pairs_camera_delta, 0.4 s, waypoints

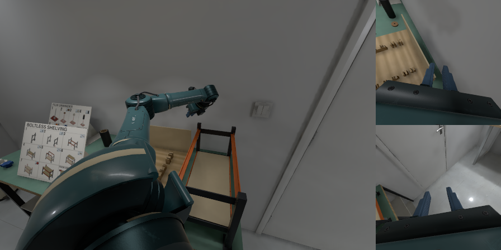R 488 196 -117, 58 36 73, 66 32 -68, 40. L 12 -61 729, -42 38 83, 80 -27 53, 20. Base. Head 61 27. Camera 571, 0 -89 -45

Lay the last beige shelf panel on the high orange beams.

R: position x=+0 y=+0 z=+0 | L: position x=-95 y=+23 z=+42 rotation rx=-0.1 ry=-23.1 rz=-11.9 | base forward=+0 left=+0 turn_left=+0.0
